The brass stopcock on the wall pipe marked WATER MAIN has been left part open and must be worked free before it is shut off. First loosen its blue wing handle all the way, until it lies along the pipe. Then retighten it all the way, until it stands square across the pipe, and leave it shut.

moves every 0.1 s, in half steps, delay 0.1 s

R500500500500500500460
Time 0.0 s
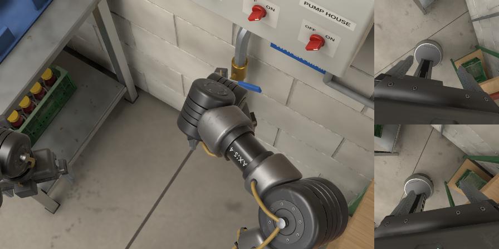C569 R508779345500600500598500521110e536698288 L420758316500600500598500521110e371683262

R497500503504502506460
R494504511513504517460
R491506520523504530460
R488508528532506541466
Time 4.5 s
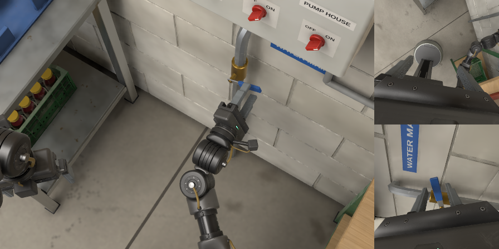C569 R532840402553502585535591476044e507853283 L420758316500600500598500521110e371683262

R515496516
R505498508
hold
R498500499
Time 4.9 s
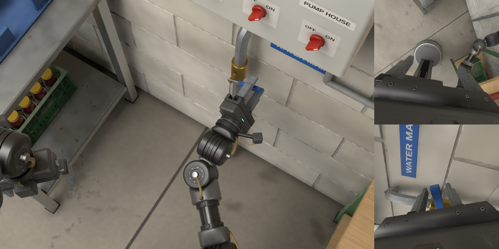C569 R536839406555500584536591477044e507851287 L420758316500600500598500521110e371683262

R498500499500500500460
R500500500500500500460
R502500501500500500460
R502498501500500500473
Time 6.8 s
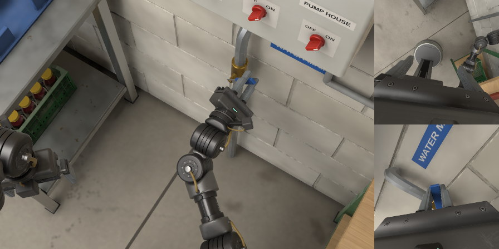C569 R531832409555501583564564457019e510848293 L421758316500600500598500521110e371683262

R468478523479498463500
R466480524479498465500
R466484524477498464500
R463486525477498464500
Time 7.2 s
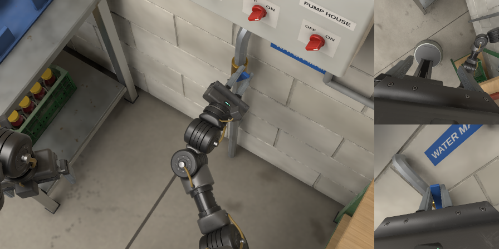C569 R527829411555501583576541449019e509845297 L421758316500600500598500521110e371683262

R463490525479498465500
R465492526477498464500
R465496526477498464500
R465498526479498465500
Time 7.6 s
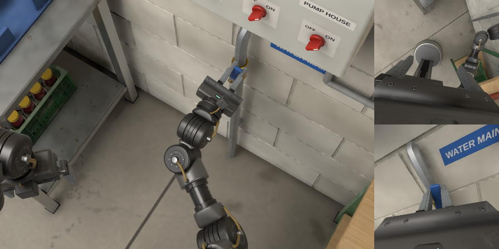C569 R523828414556500583582516445019e508843302 L421758315500600500598500521110e371683262

R468502525481498470500
R471502521484498475500
R477504517489498483500
hold
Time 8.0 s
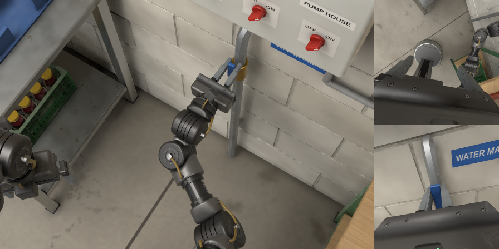C569 R520828416556500583583496444020e507842304 L421758315500600500598500521110e371683262

hold
R490500509500498500500e506494502
R504500501507498511500
R518502492513498522500
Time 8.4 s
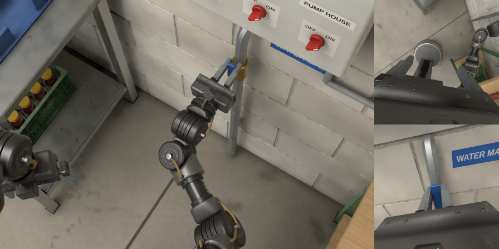C569 R520828416556500583583495444020e507841304 L421758315500600500598500521110e371683262

R532506482518500528500
R540508476525502537500
R546512474527502542500
R546516474526502541500
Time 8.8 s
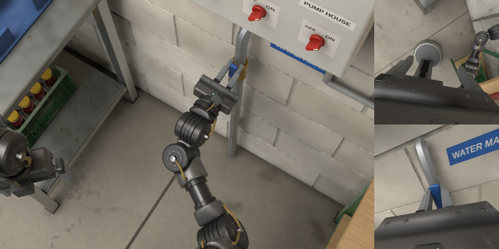C569 R522828415554500584583514446020e510843301 L419758316500600500598500522110e371682262

R544520473524502539500
R541522474523504538500
R540524476523504536500
R538528477523504536500
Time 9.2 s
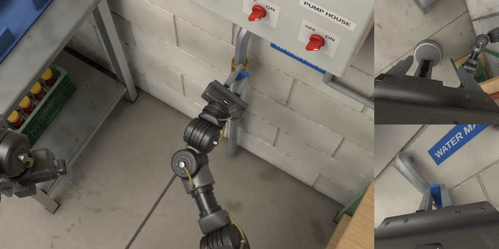C569 R527829411554500584576544452019e511846296 L419758316500600500598500521110e371682262

R535530479521504535500
R533532480521504535500e502514475
R530536481521502535500
R527538484521502535500
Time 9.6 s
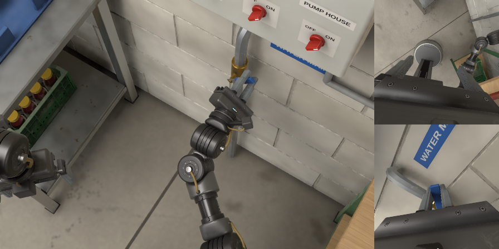C569 R532833409554500584562568461019e511848292 L419758316500600500598500521110e371683262

R524540485523502538500
R524542485523502538500
R522544487523502538500
R517544489521502537500
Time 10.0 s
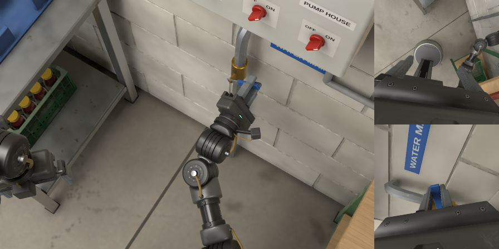C569 R535837407554499584543586473019e509850288 L419758315500600500598500521110e371683262

R513546492521502537500
R511548493523502538500
R508548495523502538500
R505548498523502538500
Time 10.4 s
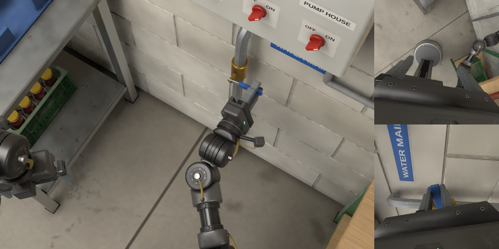C569 R536842406554499584521597488019e505852286 L420758315500600500598500521110e371683262

R503548499521502537500
R500546500518502532500
R497540501514502526500e484504498
R497534501508502518500e489502500
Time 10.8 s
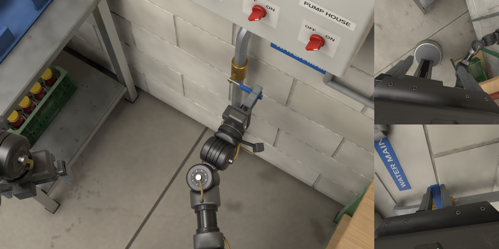C569 R537847405554499584499600502019e501854285 L420758315500600500598500521110e371683262

Re488502498
hold
hold
R499534502
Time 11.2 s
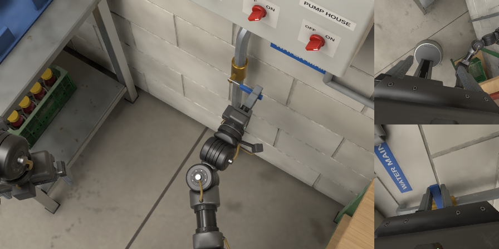C569 R537847405555498584495600505021e501853285 L419758315500600500598500521110e371682262

R500526500497502503540
R500510500491502495540
R502496501491500490540
R501486496496500494540
R495492490499500497540
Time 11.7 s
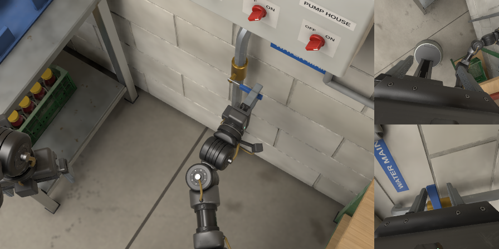C569 R537849406555500584499600500056e502854285 L420759316500600500598500521110e371683262

R489498483500500500539
R480500472
R467502450
R455500431
